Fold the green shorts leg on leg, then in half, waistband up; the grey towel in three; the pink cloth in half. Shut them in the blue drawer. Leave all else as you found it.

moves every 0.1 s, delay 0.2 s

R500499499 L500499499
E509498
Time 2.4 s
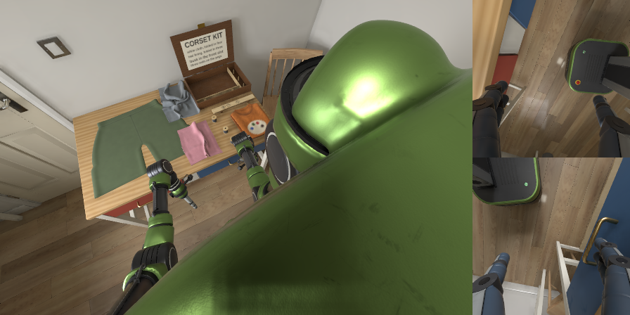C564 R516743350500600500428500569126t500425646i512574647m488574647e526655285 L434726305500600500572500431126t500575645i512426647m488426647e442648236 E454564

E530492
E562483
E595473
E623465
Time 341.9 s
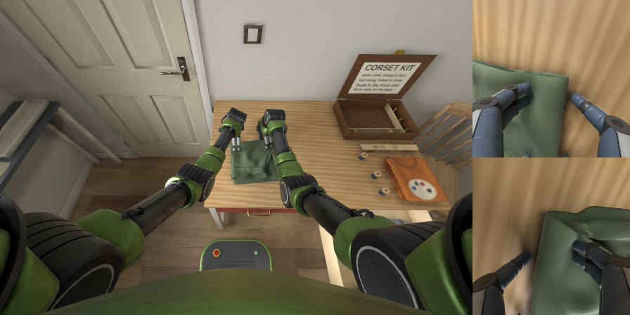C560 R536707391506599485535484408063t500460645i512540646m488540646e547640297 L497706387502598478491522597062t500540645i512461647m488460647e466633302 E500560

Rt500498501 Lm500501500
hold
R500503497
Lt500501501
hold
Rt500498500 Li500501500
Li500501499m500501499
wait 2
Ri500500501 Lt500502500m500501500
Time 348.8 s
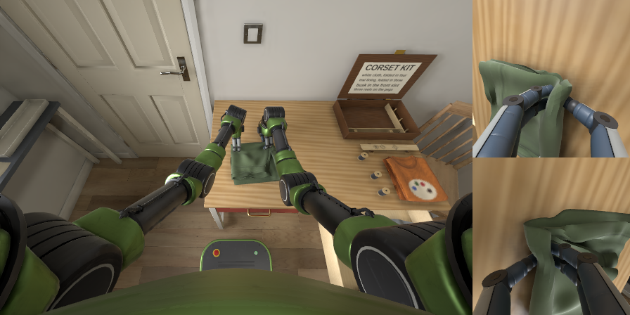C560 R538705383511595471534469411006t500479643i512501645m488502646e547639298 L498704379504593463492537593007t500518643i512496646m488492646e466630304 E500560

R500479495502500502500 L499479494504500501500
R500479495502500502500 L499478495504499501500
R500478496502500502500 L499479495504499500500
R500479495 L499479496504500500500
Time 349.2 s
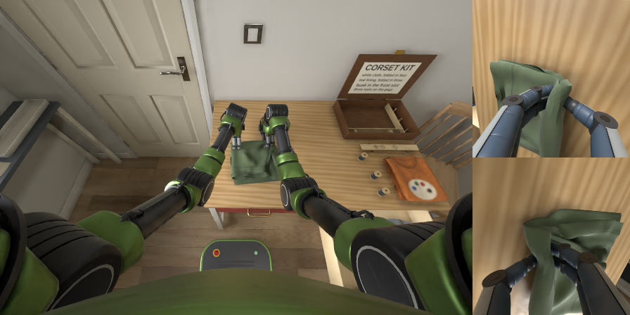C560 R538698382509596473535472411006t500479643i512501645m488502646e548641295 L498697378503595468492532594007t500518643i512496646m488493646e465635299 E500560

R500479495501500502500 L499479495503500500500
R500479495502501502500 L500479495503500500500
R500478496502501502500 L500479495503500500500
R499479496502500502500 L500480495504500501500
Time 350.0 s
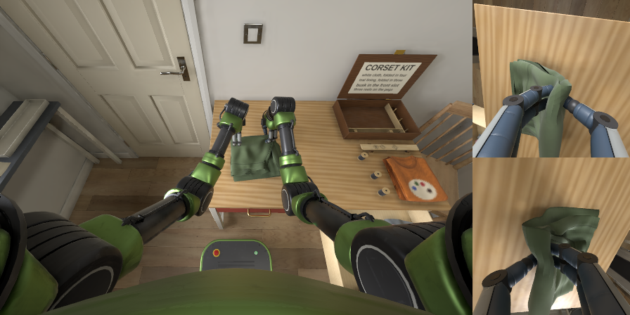C560 R538684380504597478536478409006t500479643i512501645m488502646e549643292 L498684375502597477491524597007t500518643i512496646m488493646e464639293 E500560

R500491498
R500495499
hold
hold
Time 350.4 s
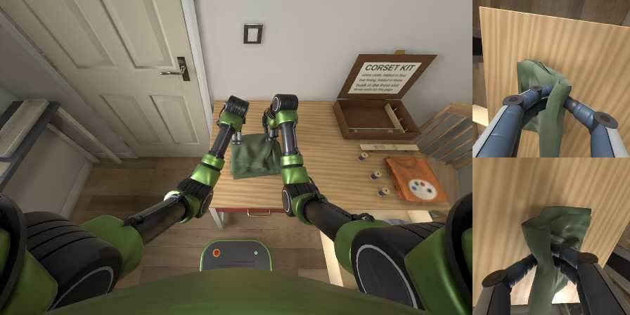C560 R538680379503598479536479409006t500479643i512501645m488502646e549644291 L498680374502598479491522597007t500518643i512496646m488493646e464640292 E500560

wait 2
R499495497 L500495498501499500500
R499491496501500501500 L500491496502499500500
R499485493502500501500 L499485494503500500500
R499481491503500501500 L499481491503500500500
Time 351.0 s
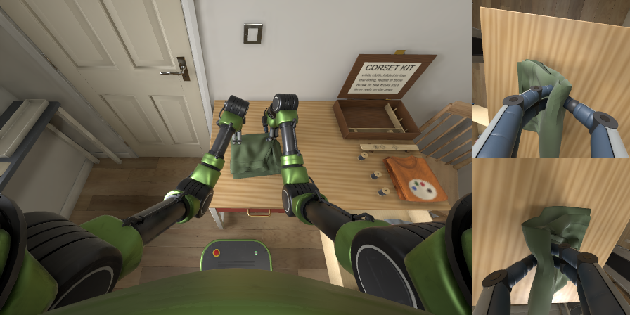C560 R538679379503598479536479409006t500479643i512501645m488502646e549644291 L498679374502598479491522597007t500518643i512496646m488493646e464640292 E500560

R499478490503499501500 L499479490503500500500
R499478490503499501500 L500478489503500500500
R500478489503499501500 L500478489503500501500
R500478489503500501500 L500478489504500501500
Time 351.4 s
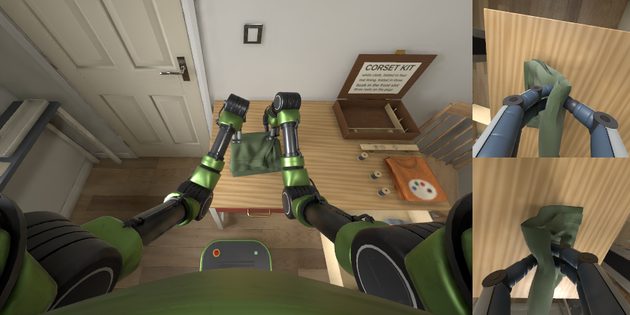C560 R538675377502598481537482409006t500479643i512501645m488502646e549645289 L498675373502598482491519598007t500518643i512496646m488493646e464641290 E500560

R500478488503500501500 L499479488
R500478487503500500500 L499479487503500500500
R500479486503499500500 L500479487503500500500
R500479486503499500500 L501480486503500500500
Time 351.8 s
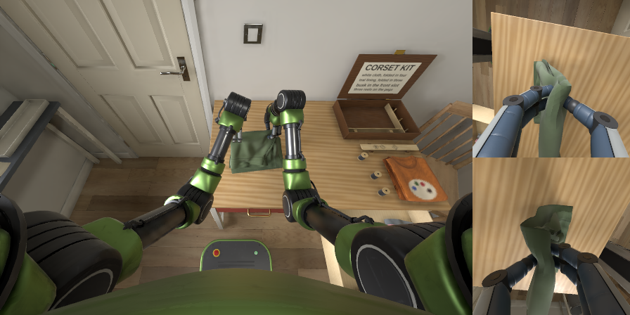C560 R538667374501599486538486408006t500479643i512501645m488502646e549646287 L498667369501599486491514599007t500518643i512496646m488493646e464643288 E500560

R501480486503499501500 L501480486503500501500
R502480486 L502480486503499501500
R503480485502500501500 L503480486
R503481484503500500500 L503481485503500500500
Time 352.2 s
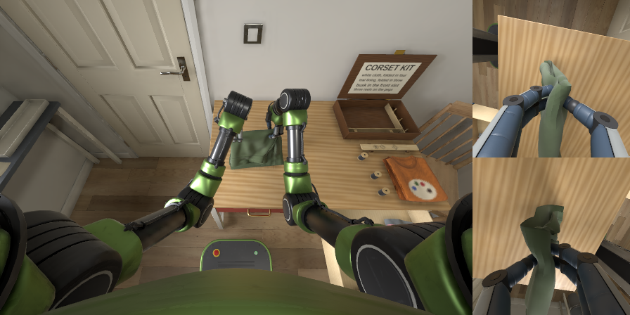C560 R538660369501599489539490408006t500479643i512501645m488502646e550647285 L498660365501599490491510599006t500518643i512496646m488493646e464644286 E500560

R504482483503499500500 L503482485503500500500
R504482483503499500500 L503483484503500500500
R505482482503499501500m500482490 L504483483503500500500
R505484482503500501500 L505484483503500501500
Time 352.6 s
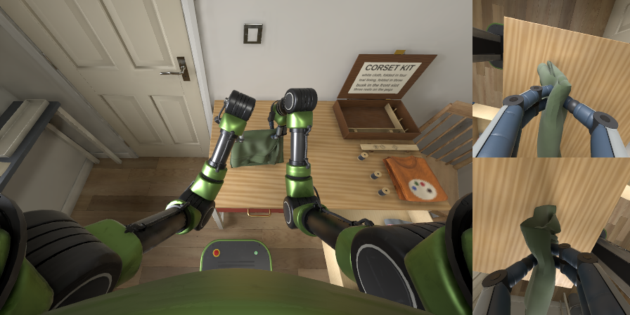C560 R539654364500600493539493408006t500479643i512501645m488502646e550648282 L499654360501600493490507599006t500518643i512496646m488493646e465644284 E500560

R507486481503500501500 L507485482503501501500
R508486481503500500500 L508486483504501500500
R510487481504500500500 L510488482504501500500
R511488481 L510489483504501500500
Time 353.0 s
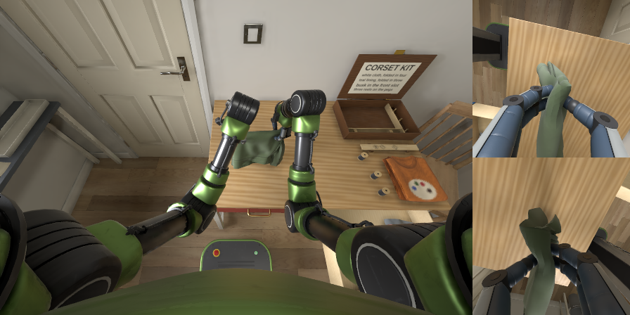C560 R541649359500600496540497408006t500479643i512501645m488502646e551649280 L501649355500600497490503599006t500518643i512496646m488493646e466645282 E500560

R512489481503499500500 L512490483503501500500
R512490482503499500500 L512490483503501500500
R511493484503500500500 L510492485
R508494487 L508494488502501500500
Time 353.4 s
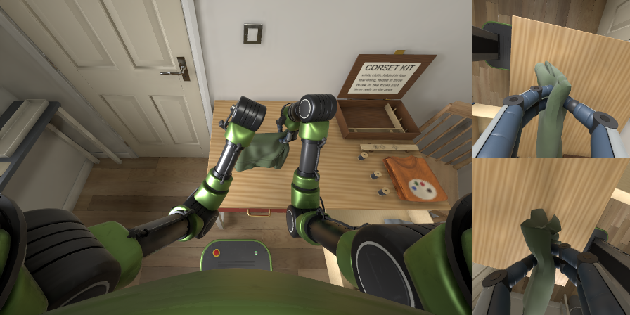C560 R545645353500600500540501408006t500479643i512501645m488502646e552651276 L505645350500600501492499600006t500518643i512496646m488493646e468646279 E500560

hold
hold
hold
hold
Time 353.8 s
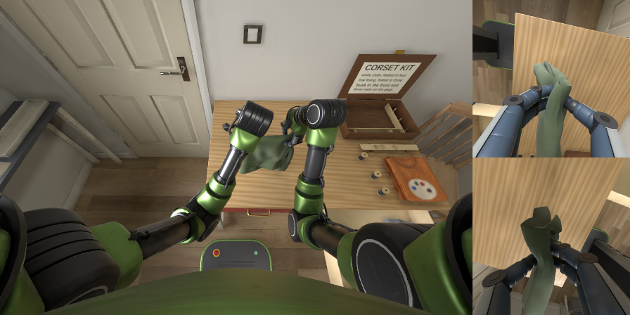C560 R548643349499600503540503408006t500479643i512501645m488502646e553652273 L508643346500600504493496600006t500518643i512496646m488493646e469646277 E500560

hold
hold
L499498498
hold
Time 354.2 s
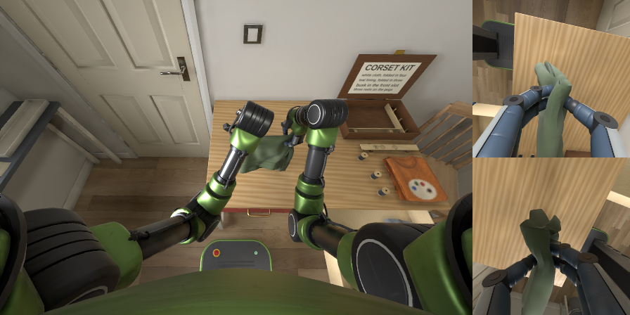C560 R548643349500600503540503408006t500479643i512501645m488502646e553652273 L508643346500600504493496600006t500518643i512496646m488493646e469646277 E500560

hold
R500499499501500500500
hold
hold
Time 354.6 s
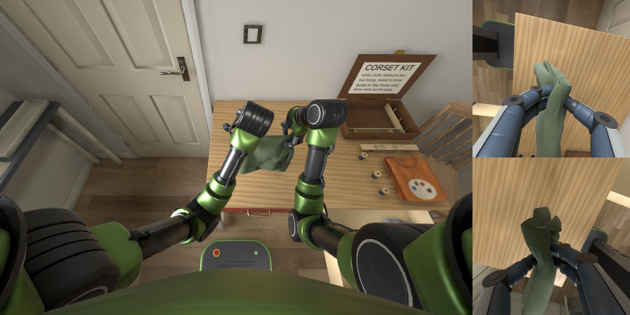C560 R548643349500600503540503408006t500479643i512501645m488502646e553652273 L508643346500600504493496600006t500518643i512496646m488493646e469646277 E500560

hold
hold
hold
hold
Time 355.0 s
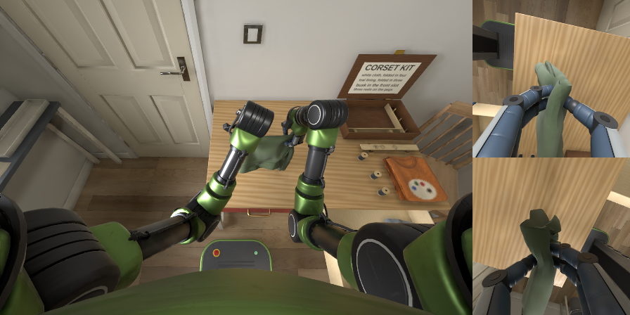C560 R548643349500600503540503408006t500479643i512501645m488502646e553652273 L508643346500600504493496600006t500518643i512496646m488493646e469646277 E500560

hold
hold
hold
hold
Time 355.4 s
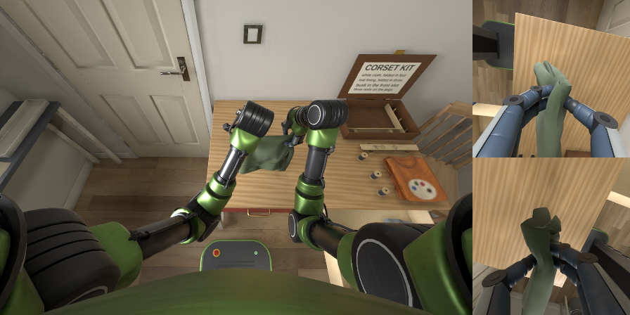C560 R548643349500600503540503408006t500479643i512501645m488502646e553652273 L508643346500600504493496600006t500518643i512496646m488493646e469646277 E500560

hold
hold
hold
hold
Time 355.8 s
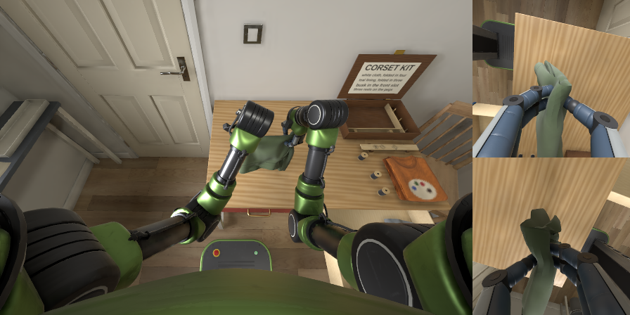C560 R548643349500600503540503408006t500479643i512501645m488502646e553652273 L508643346500600504493496600006t500518643i512496646m488493646e469646277 E500560

hold
hold
hold
hold
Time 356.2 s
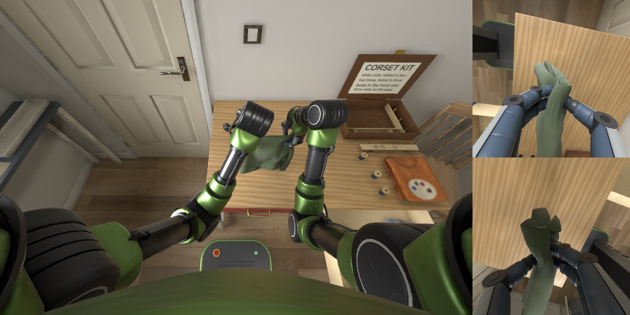C560 R548643349500600503540503408006t500479643i512501645m488502646e553652273 L508643346500600504493496600006t500518643i512496646m488493646e469646277 E500560

hold
hold
hold
hold
B497496500
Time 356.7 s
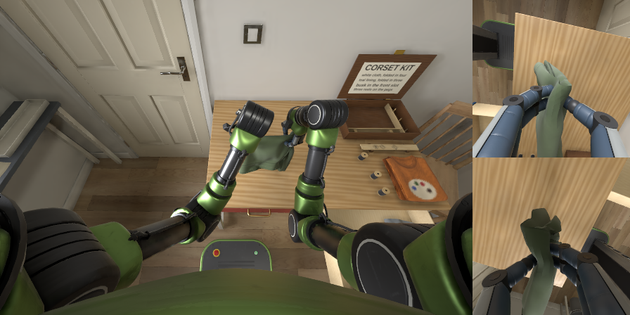C560 R548643349500600503540503408005t500479643i512501645m488502646e553652273 L508643346500600504493496600006t500518643i512496646m488493646e469646277 E500560

B493491500
B488484500
R502498496 B483478499
L502499497501500501500 B478472499
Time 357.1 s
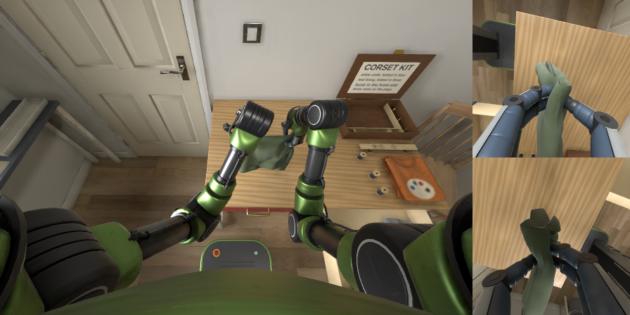C560 R548643348500600503540503408005t500479643i512501645m488502646e554652272 L509643345500600503493497600006t500518643i512496646m488493646e470646277 E500560

B474467499
B471461499
B467457499
B464453498
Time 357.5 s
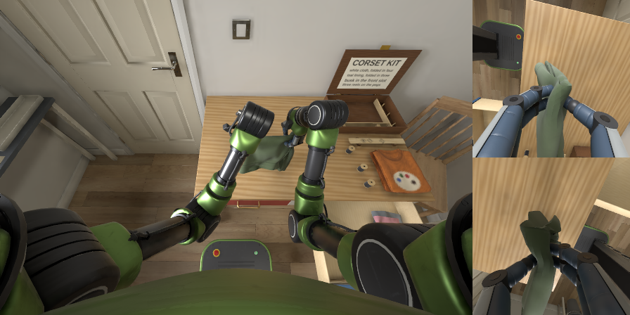C560 R548643348500600503540503408005t500479643i512501645m488502646e552652274 L508643346500600504493496600006t500518643i512496646m488493646e468646278 E500560

B462450498
B460447498
B457445499
B456443499
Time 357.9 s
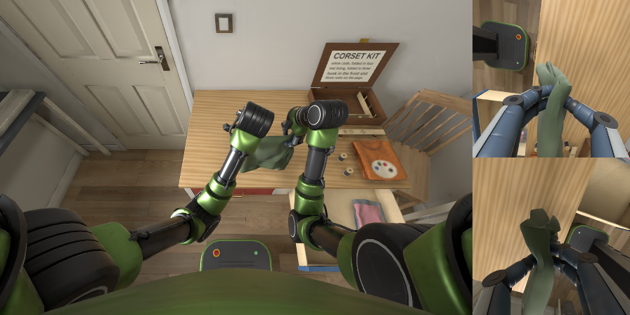C560 R548643348500600503540503408005t500479643i512501645m488502646e551652275 L508643346500600504493496600006t500518643i512496646m488493646e467646279 E500560

B456443498
B457443498
B457444498
B458445499
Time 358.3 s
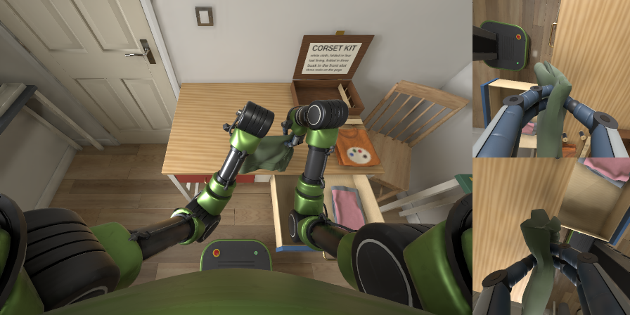C560 R548643349500600504540503408005t500479643i512501645m488502646e550652275 L508643346499600504493496600006t500518643i512496646m488493646e466646279 E500560

B460447498
B462450498
B464454499
L498499499 B467458499
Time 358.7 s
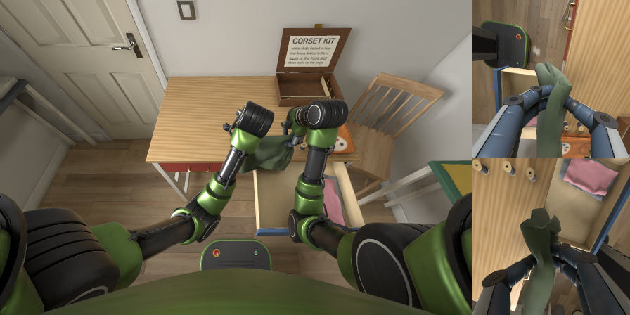C560 R548643349500600504540503408005t500479643i512501645m488502646e550652275 L508643346499600504493496600006t500518643i512496646m488493646e466646279 E500560

B471462499
B476468499
B480473499
B484479499
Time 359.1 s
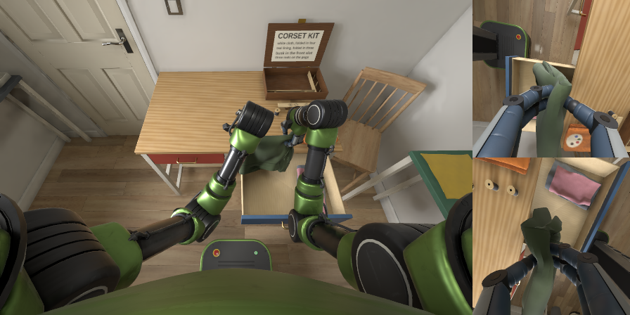C560 R547643349500600504540504408005t500479643i512501645m488502646e551652275 L508643346499600504493496600006t500518643i512496646m488493646e467646279 E500560

B488485500
B494492500
hold
hold
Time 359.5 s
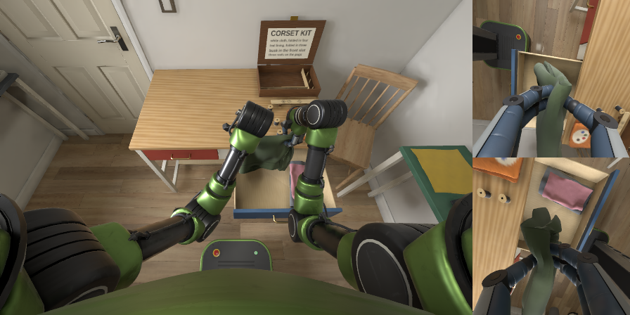C560 R547643349499600504540504408005t500479643i512501645m488502646e552652274 L507643346499600504493496600006t500518643i512496646m488493646e468646278 E500560

hold
hold
hold
hold
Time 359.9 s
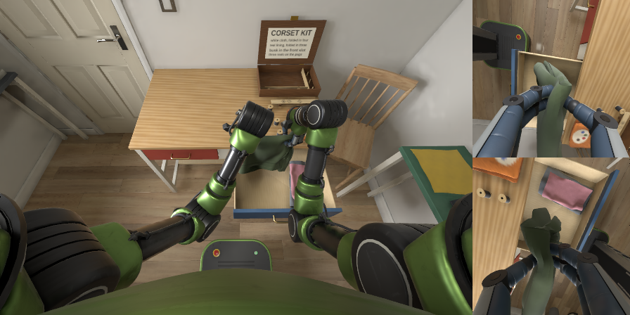C560 R548643349500600503540503408005t500479643i512501645m488502646e554652272 L508643346500600504493496600006t500518643i512496646m488493646e470646276 E500560

hold
hold
hold
hold
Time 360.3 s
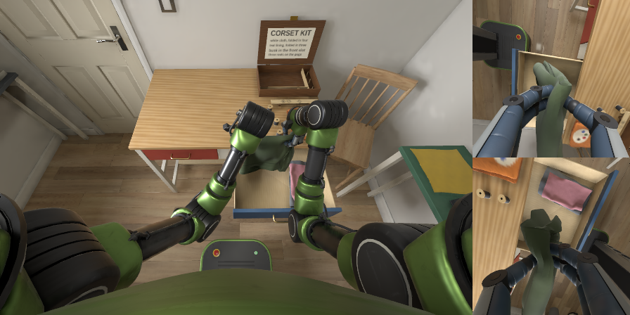C560 R548643349500600504540503408005t500479643i512501645m488502646e553652273 L508643346499600504493496600006t500518643i512496646m488493646e469646277 E500560

hold
hold
hold
hold
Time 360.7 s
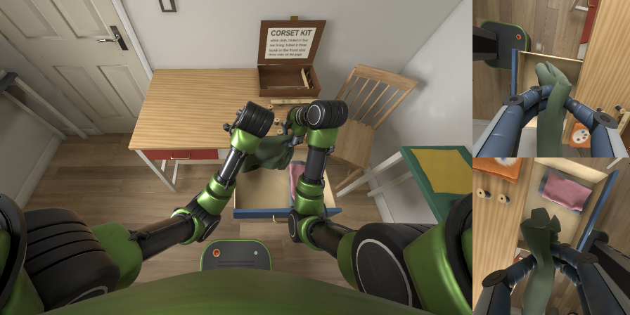C560 R548643349500600503540503408005t500479643i512501645m488502646e553652273 L508643346500600504493496600006t500518643i512496646m488493646e469646277 E500560

hold
hold
hold
hold
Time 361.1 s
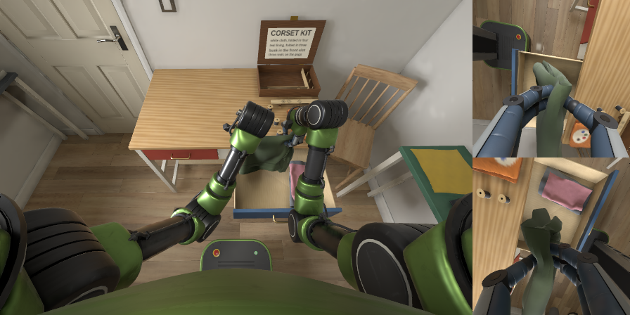C560 R548643349500600503540503408005t500479643i512501645m488502646e553652273 L508643346499600504493496600006t500518643i512496646m488493646e469646277 E500560

hold
hold
hold
hold
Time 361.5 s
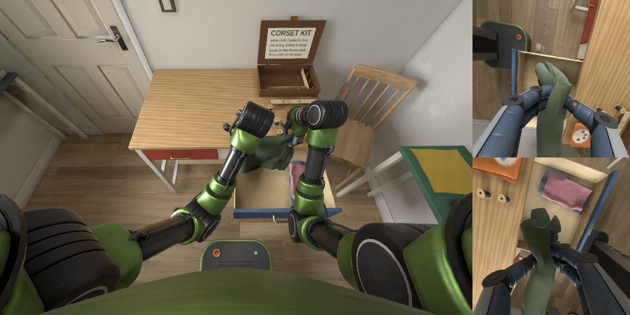C560 R548643349500600503540503408005t500479643i512501645m488502646e553652273 L508643346499600504493496600006t500518643i512496646m488493646e469646277 E500560

hold
hold
hold
hold
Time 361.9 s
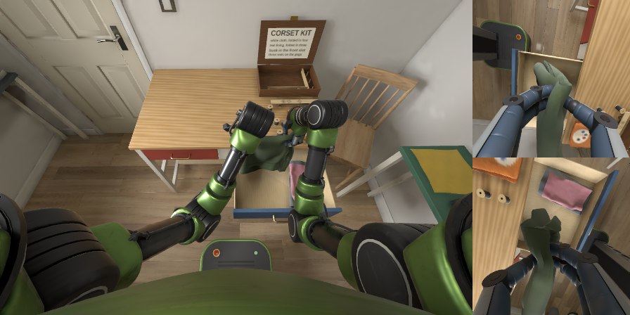C560 R548643349500600503540503408005t500479643i512501645m488502646e553652273 L508643346499600504493496600006t500518643i512496646m488493646e469646277 E500560

hold
hold
hold
hold
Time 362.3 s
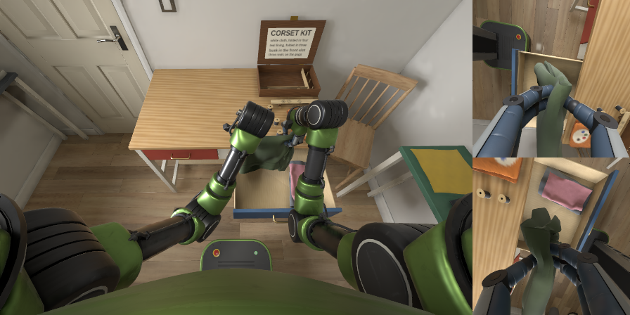C560 R548643349500600503540503408005t500479643i512501645m488502646e553652273 L508643346499600504493496600006t500518643i512496646m488493646e469646277 E500560

hold
hold
hold
hold
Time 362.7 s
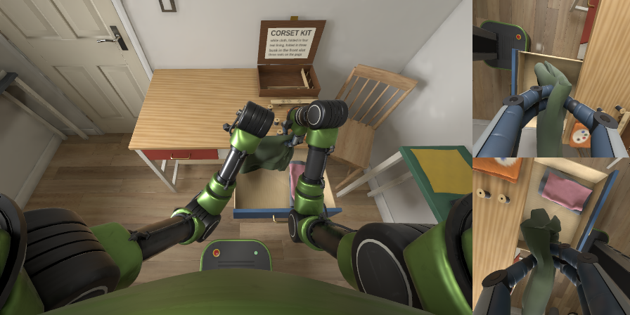C560 R548643349500600503540503408005t500479643i512501645m488502646e553652273 L508643346499600504493496600006t500518643i512496646m488493646e469646277 E500560

hold
hold
hold
hold
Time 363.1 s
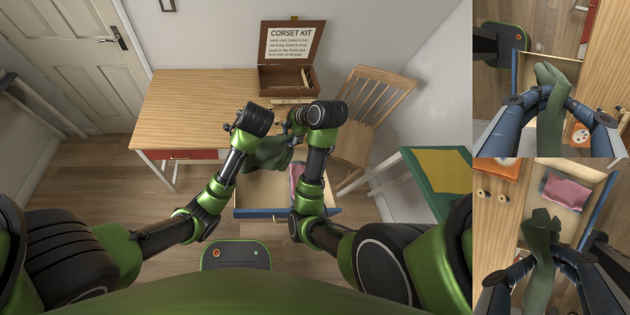C560 R548643349500600503540503408005t500479643i512501645m488502646e553652273 L508643346499600504493496600006t500518643i512496646m488493646e469646277 E500560

hold
hold
hold
R499501496 L499501496
